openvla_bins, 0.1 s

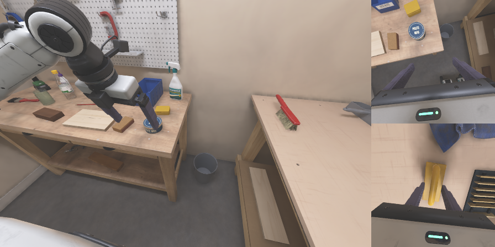R 677 339 228, 0 76 65, -35 61 -71, 56. L -162 -7 405, 8 53 85, 96 17 -20, 128. Base. Head 15 41. Camera 1379, 0 -76 -65

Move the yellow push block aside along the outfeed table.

128 128 128 128 128 128 99 128 128 128 128 128 128 255 128 128 128 128 128
